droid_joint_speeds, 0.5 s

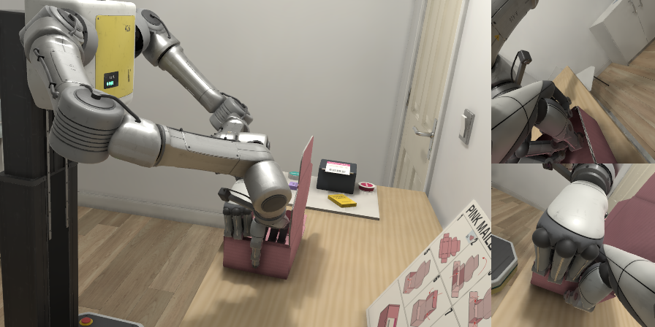R joints 50 59 -64 94 105 -54 -47, 599 -255 33, -11 0 -99, 18 98 -2, 10, tips 15 31 133, 25 55 136, 7 59 134, -11 63 131. L joints 55 6 -68 85 52 -47 -11, 547 -261 54, 15 -17 -97, 2 99 -17, 0, tips 14 -21 134, 21 -38 77, 6 -38 77, -10 -35 73. Torso joints 811. Base. Camera 753 -1254 559, -19 94 -30, 97 23 9

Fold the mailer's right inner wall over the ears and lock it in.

[0.00, -0.01, 0.00, -0.02, 0.01, -0.01, -0.01, 1.00, 0.000, 0.000, 0.002, 0.002, 0.002, 0.002, 0.000, -0.001, 0.002, 0.000, -0.002, 0.000, -0.02, 0.00, -0.02, -0.04, 0.02, 0.03, -0.04, 0.99, 0.000, 0.000, 0.000, 0.002, 0.000, 0.011, 0.000, -0.004, 0.013, 0.000, 0.000, 0.000, -0.001, 0.000, 0.000, 0.000]
